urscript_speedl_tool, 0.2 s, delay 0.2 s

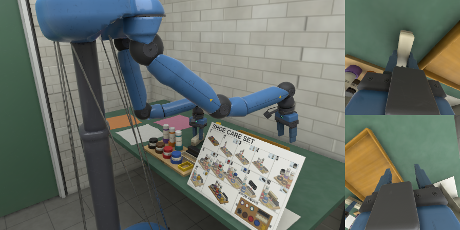R 511 498 1067, 16 98 6, 32 0 -95, 64. L 133 636 1385, 0 100 0, 83 0 -55, 29. Base. Camera 680, -1 33 94, 100 3 0

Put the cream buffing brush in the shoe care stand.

speedl(in_tool([0.000, 0.000, 0.000, 0.00, 0.00, 0.00]), a=5) # right
rq_move(80) # right
speedl(in_tool([-0.006, 0.002, -0.096, 0.00, 0.00, -0.04]), a=5) # left
rq_move(255) # left
set_base([0.000, 0.000, 0.00])
